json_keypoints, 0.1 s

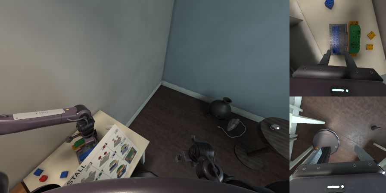R 241 -250 117, 0 0 -100, 0 -100 0, 110. L 348 350 110, -13 22 -97, 85 53 0, 45. Base. Camera 131 1 802, 67 -1 -75, -2 -100 0
{"right": {"points": [241.5, -249.5, 236.6, 241.3, -184.8, 116.5, 241.3, -314.8, 116.8]}, "left": {"points": [363.2, 324.5, 226.5, 375.5, 367.7, 110.5, 319.9, 333.2, 110.3]}, "base": [0.0, 0.0, 0.000]}

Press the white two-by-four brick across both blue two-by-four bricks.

{"right": {"points": [241.9, -249.9, 236.6, 241.7, -185.0, 116.6, 241.7, -315.0, 116.7]}, "left": {"points": [388.9, 313.9, 252.4, 409.4, 348.5, 134.7, 349.6, 322.1, 134.7]}, "base": [0.0, 0.1, 0.001]}
